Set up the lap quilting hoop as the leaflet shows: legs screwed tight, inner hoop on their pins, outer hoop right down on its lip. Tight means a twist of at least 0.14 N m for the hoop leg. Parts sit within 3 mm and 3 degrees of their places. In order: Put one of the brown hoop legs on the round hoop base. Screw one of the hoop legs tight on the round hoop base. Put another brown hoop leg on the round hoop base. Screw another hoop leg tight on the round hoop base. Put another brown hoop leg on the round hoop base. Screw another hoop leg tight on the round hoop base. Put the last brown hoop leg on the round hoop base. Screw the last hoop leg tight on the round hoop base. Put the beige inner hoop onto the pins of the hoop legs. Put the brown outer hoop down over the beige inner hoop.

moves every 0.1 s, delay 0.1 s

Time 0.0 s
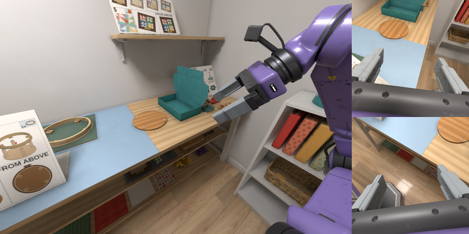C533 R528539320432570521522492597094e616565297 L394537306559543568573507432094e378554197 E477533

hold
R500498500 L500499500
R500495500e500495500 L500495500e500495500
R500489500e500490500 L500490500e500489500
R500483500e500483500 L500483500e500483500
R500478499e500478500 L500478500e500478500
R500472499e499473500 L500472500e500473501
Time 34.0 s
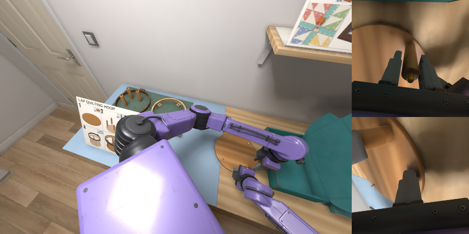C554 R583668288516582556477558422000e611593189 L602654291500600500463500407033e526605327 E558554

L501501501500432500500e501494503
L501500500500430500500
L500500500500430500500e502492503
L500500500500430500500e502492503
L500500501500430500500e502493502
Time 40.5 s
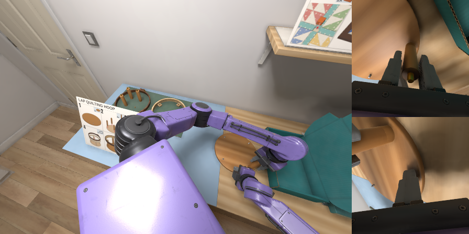C554 R583668288516582556477558422000e611593189 L602654291500600500554500416033e527602328 E558554

L501500501500430500500
L500501501500430500500e502493502
L500500501500430500500
L500501500499430500500e502493502
L501500500500430500500
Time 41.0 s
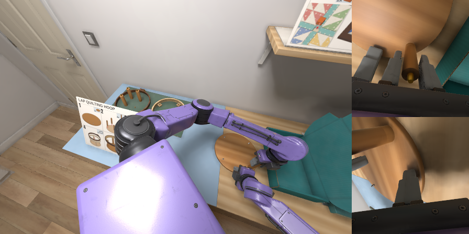C554 R583668288516582556477558422000e611593189 L602655291500600501599500510033e528597330 E558554

L500500500500430501500e501492502
L500500501500430501500
L500500500500430500500e501492502
L501500501500429500500
L501500500500429500500e501491502
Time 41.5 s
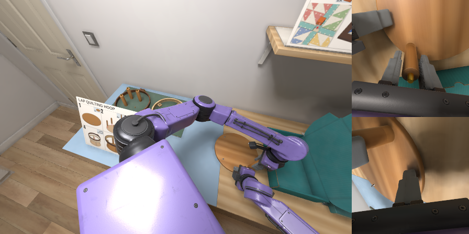C554 R583668288516582556477558422000e611593189 L602655291499600501554500584033e528594330 E558554

L500500500499430500500
L500500500500430500500e501491502
L500500500500430500500
L501500500500430500500e502489501
L501500501500430500500e502489501
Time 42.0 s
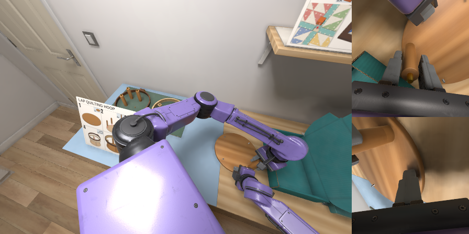C554 R583668288516582556477558422000e611593189 L602654291500600500448500586033e529588331 E558554

L501500501500432500500
L500500500499441500500e502490501
L500500500500455500467
L500501500500482500500e500500500
L501500501500509500500
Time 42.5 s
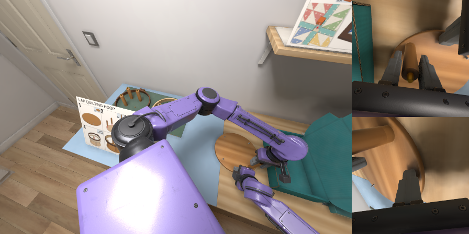C554 R583668288516582556477558422000e611592189 L602654291500600500402500519024e530585331 E558554

L500500501500537500500e498509500
L500500501500556500500
L500500501500566500500e497513500
L501500501500570500500
L501500500500571500500e498514498
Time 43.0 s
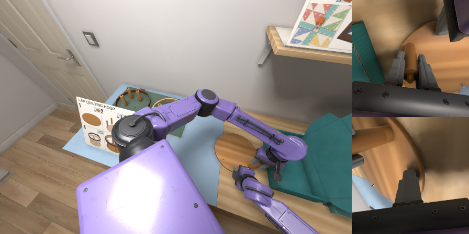C554 R582668288516582556477558422000e611593189 L602654291499600500430500571024e529589331 E558554

L501500500500572500500
L501500500500573500500e497513498
L501500500500573500500
L501500500499572500500e497513498
L501500500499572500500
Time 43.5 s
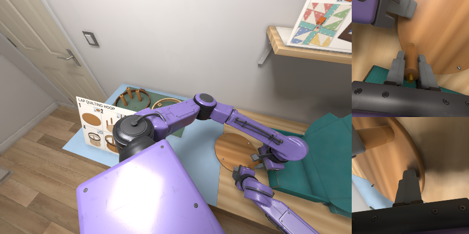C554 R583668288516582556477558422000e611593189 L602655291500600500526500597024e529593330 E558554

L501500500500572500500e497512498
L501500500500572500500e497512497
L501500500500572500500
L500500500500572500500e498510497
L500500500500573500500e498510497
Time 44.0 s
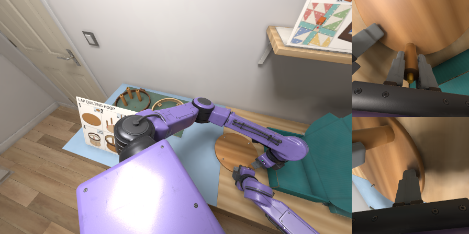C554 R583668288516582556477558422000e611593189 L602655291500600501596500528024e528598329 E558554

L500500500500573500500e498511497
L500500500500572500500
L500500500500572500500e498509497
L500500500500572500500e499509496
L500500500500573500500e498510496
